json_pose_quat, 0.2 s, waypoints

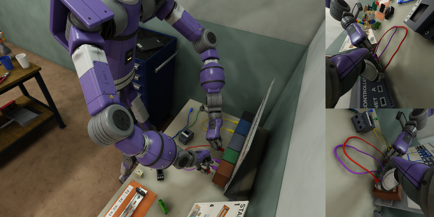R 511 -110 732, 57 2 -82, 0 100 3, 1, tips 15 36 124, 16 59 125, 7 45 63, -10 43 56. L 512 30 730, 57 -3 -82, 1 100 -3, 0, tips 16 -39 124, 17 -56 125, 6 -44 71, -10 -40 63. Base. Camera 562 -591 1526, -36 62 -70, 85 52 2
{"right": {"position": [0.511, -0.110, 0.732], "rotation": [0.301, 0.005, 0.954, 0.012], "gripper": 0.001, "thumb": [0.015, 0.036, 0.124], "index": [0.016, 0.059, 0.125], "middle": [0.007, 0.045, 0.063], "ring": [-0.010, 0.043, 0.056]}, "left": {"position": [0.512, 0.030, 0.730], "rotation": [0.299, -0.001, 0.954, -0.014], "gripper": 0.000, "thumb": [0.016, -0.039, 0.124], "index": [0.017, -0.056, 0.125], "middle": [0.006, -0.044, 0.071], "ring": [-0.010, -0.040, 0.063]}, "base": [0.000, 0.000, 0.000]}

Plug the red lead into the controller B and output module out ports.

{"right": {"thumb": [0.017, 0.049, 0.120], "index": [0.018, 0.045, 0.120], "ring": [-0.010, 0.042, 0.056]}, "left": {"position": [0.512, 0.030, 0.729], "thumb": [0.017, -0.049, 0.120], "index": [0.018, -0.046, 0.121], "middle": [0.006, -0.044, 0.069], "ring": [-0.010, -0.040, 0.061]}}
